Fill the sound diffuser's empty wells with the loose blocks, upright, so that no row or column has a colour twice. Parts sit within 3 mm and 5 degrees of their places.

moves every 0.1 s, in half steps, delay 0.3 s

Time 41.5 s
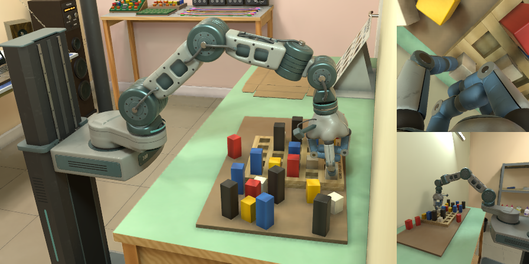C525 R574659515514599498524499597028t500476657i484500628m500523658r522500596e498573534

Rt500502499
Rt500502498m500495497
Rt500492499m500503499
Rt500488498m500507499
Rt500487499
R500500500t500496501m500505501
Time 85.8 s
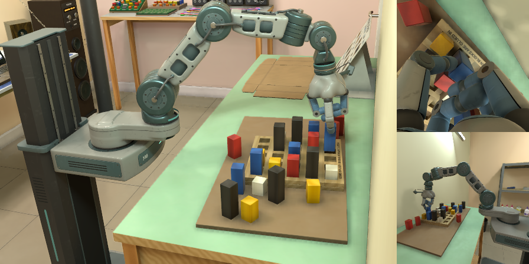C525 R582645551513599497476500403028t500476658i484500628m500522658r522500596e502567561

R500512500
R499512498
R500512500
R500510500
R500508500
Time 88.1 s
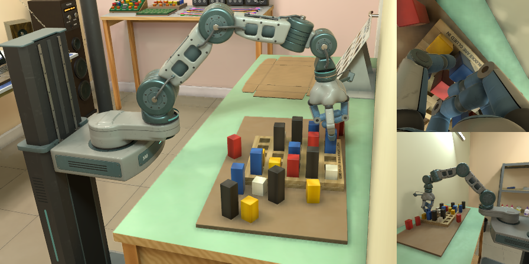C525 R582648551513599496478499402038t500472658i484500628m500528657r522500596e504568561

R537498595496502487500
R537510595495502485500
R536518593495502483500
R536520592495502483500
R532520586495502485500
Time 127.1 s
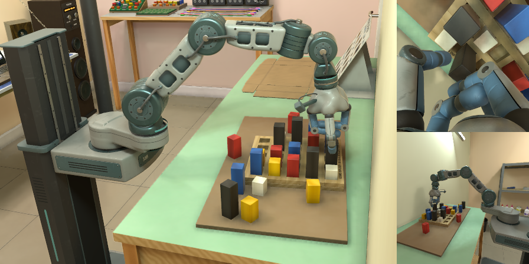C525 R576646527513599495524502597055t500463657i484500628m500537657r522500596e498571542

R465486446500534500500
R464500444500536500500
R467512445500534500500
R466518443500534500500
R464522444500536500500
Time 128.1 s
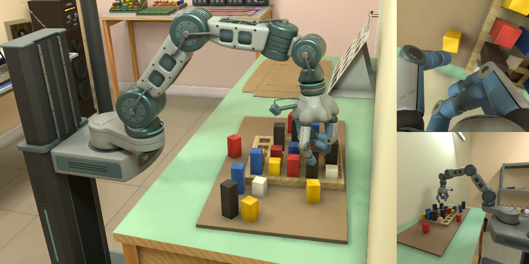C525 R561643503511599491569500573055t500463657i484500628m500537657r522500596e488566533

R497516497498502501500
hold
hold
hold
R501516502
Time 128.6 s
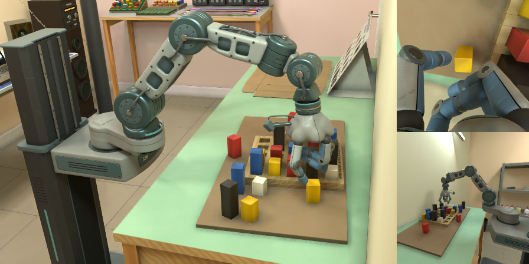C525 R557652497509599489578500563055t500463657i484500628m500537657r522500596e488567530

R501532502
R501536502
R500524500
R500512500
hold
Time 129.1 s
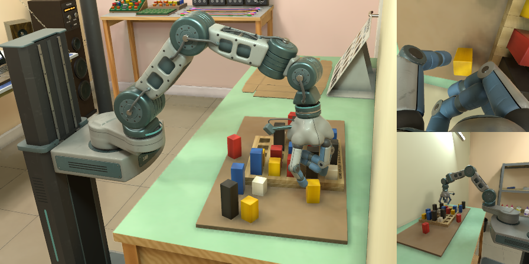C525 R558656497508599489578501563055t500463657i484500628m500537657r522500596e489568530

hold
hold
Rt500506500m500492500
hold
hold
Rm500496500
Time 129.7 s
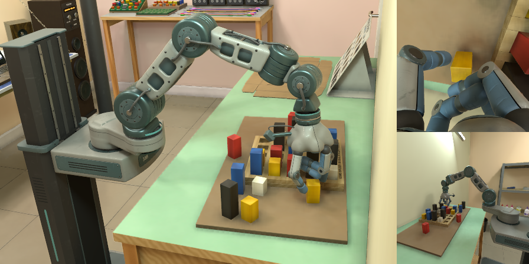C525 R558658497508599489578500563054t500463657i484500628m500537657r522500596e489568530

Rt500502500m500497500
Rt500503500m500495500
Rt500504500m500494499
Rm500493499
Rt500504499m500492498
Rt500505498m500492497
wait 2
R500478500
R501450502500498500500
R500420508500494500500
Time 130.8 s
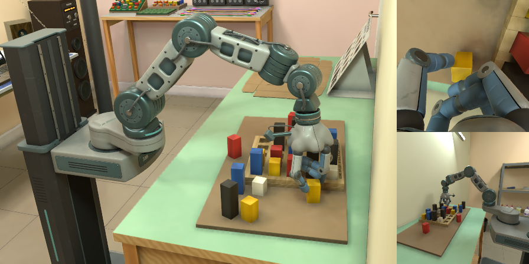C525 R558658497508599489578500563040t500469658i484500628m500529658r522500596e489568530

R501404516500488500500
R501404531500480500500
R500416542500472500500
R500438550500466500500
R499462552501462502500
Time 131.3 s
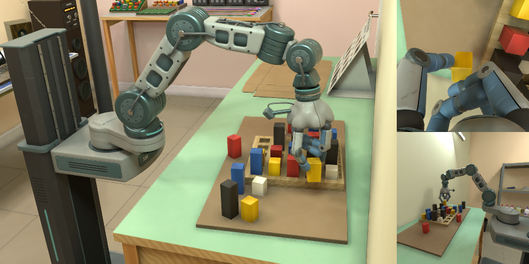C525 R558639501510599490572500569040t500469658i484500628m500529658r522500596e485563533

R500482554501462502500
R502492554500462500500
R502496554502462499500
R499498552502462499500
R499498552500464500500
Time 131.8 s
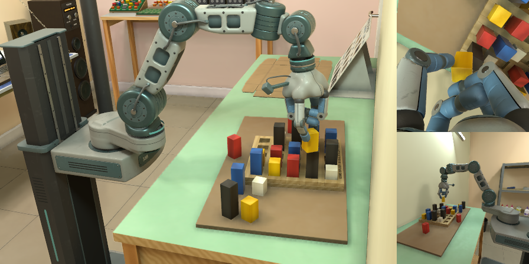C525 R558629515512599493545500589040t500469658i484500628m500529658r522500596e480559538

R500498554500464500500
R502498554501462502500
R501500552502462501500
R501500552502462499500
R499498552500464500500
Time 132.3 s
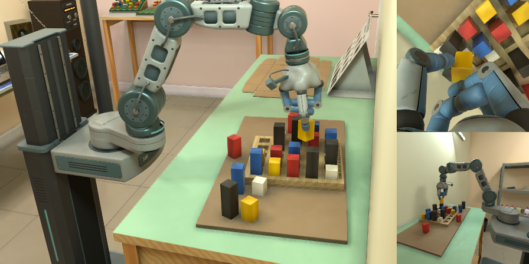C525 R558629529514599498513500599040t500469658i484500628m500529658r522500596e478558542

R499498552500464500500
R500502554500462500500
R501510552502462499500
R502522554502464499500
R501544552500464500500
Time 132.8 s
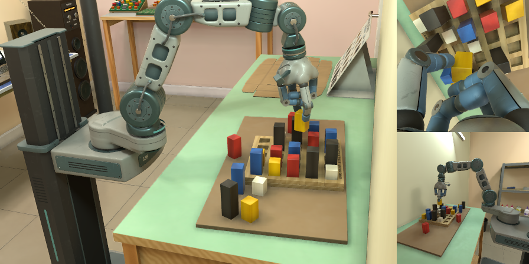C525 R558629543514599503478500598040t500469658i484500628m500529658r522500596e477557545

R500566548500466500500
R500578534500476500500e519514501
R499578519500486500500
R500560506
R501538502
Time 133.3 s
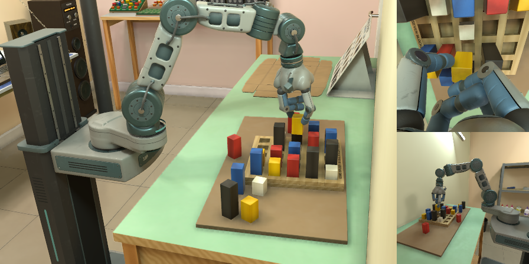C525 R558640555512599507451500587040t500470658i484500628m500529658r522500596e480558547

R500518500
hold
hold
hold
R500502500500496500500
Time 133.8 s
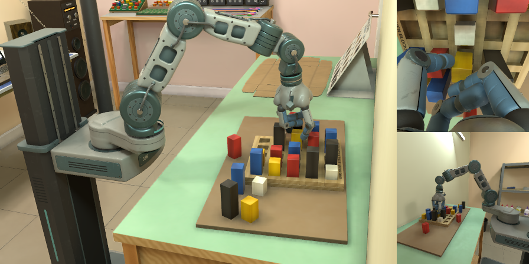C525 R558651557512599507448500585040t500470658i484500628m500529658r522500596e483561547

R498506499499492498500
R495508497501490496500
R496510499
R498510501
R500514500
R500512500
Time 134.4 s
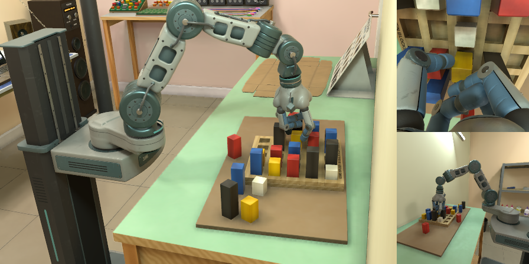C525 R558652557513599508444501583040t500470658i484500628m500529658r522500596e483561547

R500512500
R500510500
R500506500
hold
Rt500499500m500500499
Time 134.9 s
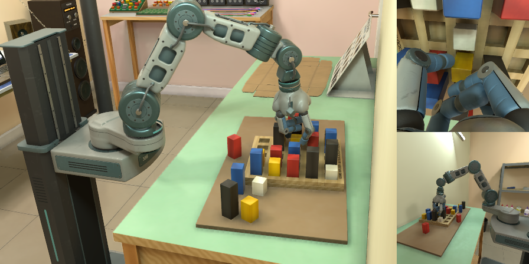C525 R558655557513599508444501583040t500470658i484500628m500528658r522500596e483561546

hold
Rt500497499m500506499
Rt500497499m500509500
Rt500497500m500510501
R500500500t500499500m500505501
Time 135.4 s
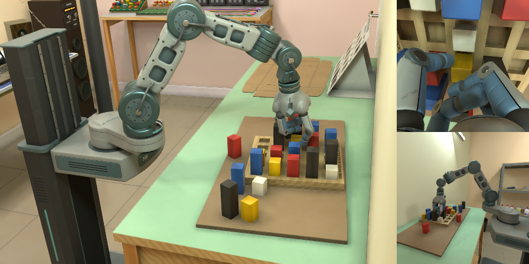C525 R558656557513599508444501583041t500468658i484500628m500529657r522500596e484561546

Rt500501500m500498500
Rt500502500m500496500
Rm500496500
hold
hold
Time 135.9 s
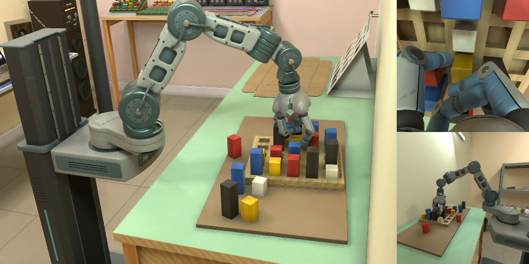C525 R558656557513599508444501583051t500466657i484500628m500536658r522500596e484562546

Rm500499500
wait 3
R500476500499506502500
R500448500499510504500
R500420500501508502500
R494408495501506502500
R473424473499514502500
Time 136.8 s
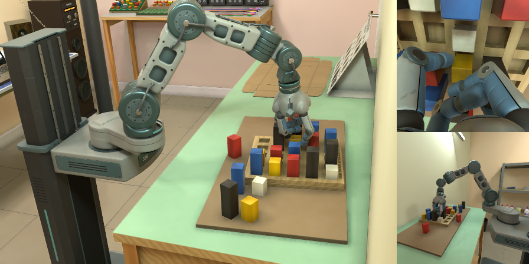C525 R557655556513599508445501583046t500467657i484500628m500533658r522500596e483561547

R450452450497526505500
R432482435498534507500
R427500430498536507500
R427512430498536507500
R429516430498538507500
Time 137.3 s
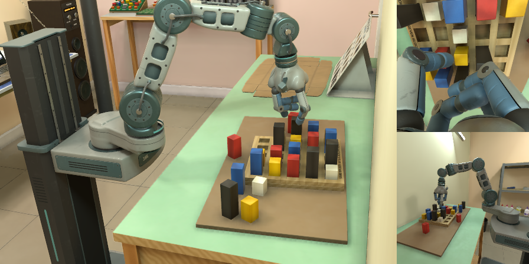C525 R552636551511599505456500590046t500467657i484500628m500533658r522500596e474556545

R429518430500538508500
R427520430500538508500
R427520430500536508500
R429520430500536506500
R435520436500534506500
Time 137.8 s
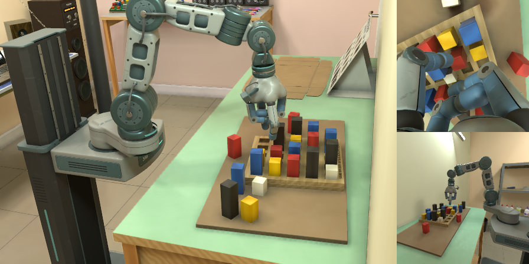C525 R531639531506600501492499600046t500467657i484500628m500533658r522500596e457552538

R443518444500530506500
R459514460500522506500
R475512474499512504500
R488508489
R497502497500502500500
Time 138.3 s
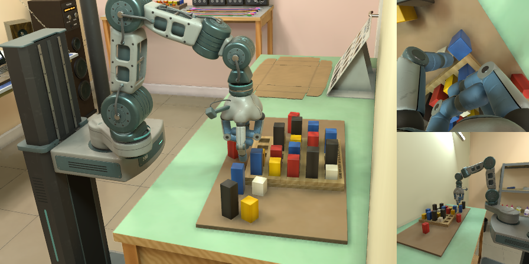C525 R515644516502600500521499598046t500467657i484500628m500533658r522500596e450552535

hold
hold
R500516500
R501532502
R501536502
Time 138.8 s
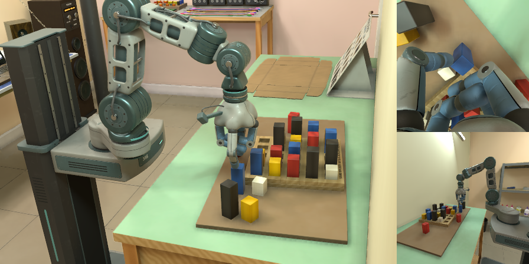C525 R511645512500600500527500596046t500467657i484500628m500533658r522500596e449552534

R501526502500498500500
hold
R498504501
hold
hold
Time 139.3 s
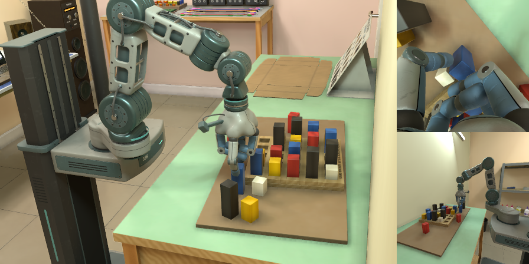C525 R512651512500600500526500597046t500467657i484500628m500533658r522500596e452552533

Rt500509500m500493500
hold
Rt500507500m500492500
Rm500494500
hold
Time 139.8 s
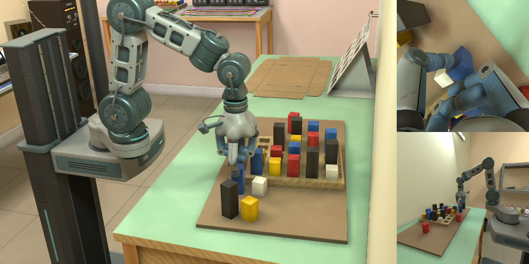C525 R511652512500600500526500597040t500471657i484500628m500530658r522500596e452552533

Rm500496500
Rt500501500m500495499
Rt500502500m500494498
Rt500503500m500493498
Rt500504499
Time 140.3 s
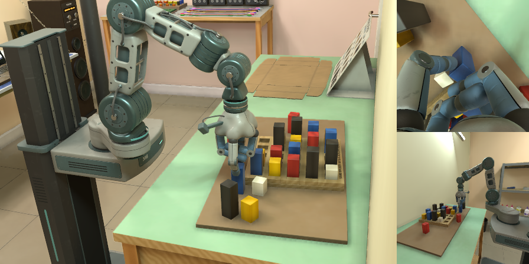C525 R511652512500600500526500597029t500475658i484500628m500524658r522500596e452552533

Rt500505498m500493497
Rt500506497m500494497
R500496500
R500476500500502500500
R502450501
R506422507500508500500
